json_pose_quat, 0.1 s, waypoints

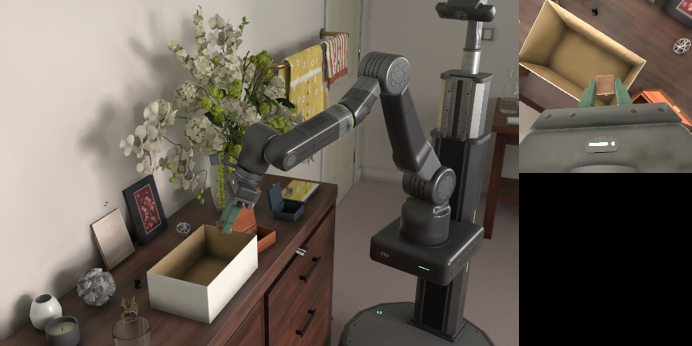R 694 -239 133, 34 -26 -90, -61 -79 0, 33. Camera 1530 596 731, -70 -61 -37, -65 76 -2
{"arm": {"position": [0.694, -0.239, 0.133], "rotation": [0.071, 0.924, -0.314, 0.209], "gripper": 0.033}}

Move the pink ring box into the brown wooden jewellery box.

{"arm": {"position": [0.666, -0.251, 0.142], "rotation": [0.087, 0.896, -0.385, 0.202], "gripper": 0.029}}
